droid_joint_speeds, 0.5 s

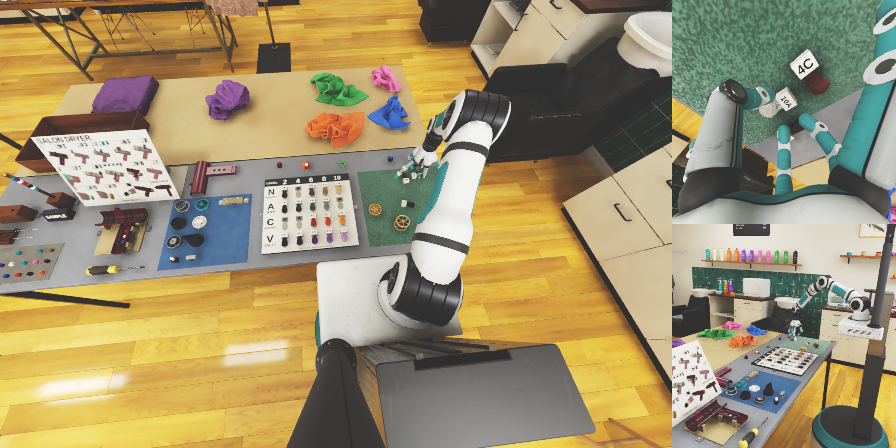R joints 25 62 75 0 43 -24, 638 -265 844, 0 0 -100, 100 -1 0, 43, tips 0 -31 146, 111 -36 130, 16 23 147, -17 23 147, -111 -36 130. Torso joints 763. Base. Camera 4 179 1688, 42 -4 -90, -10 -100 0

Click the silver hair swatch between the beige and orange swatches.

[-0.01, 0.07, -0.02, 0.00, -0.05, 0.01, 0.73, 0.000, 0.000, 0.000, 0.000, 0.000, 0.000, 0.000, 0.000, 0.000, 0.000, 0.000, 0.000, 0.000, 0.000, 0.000, 0.000, 0.000, 0.000, 0.000]
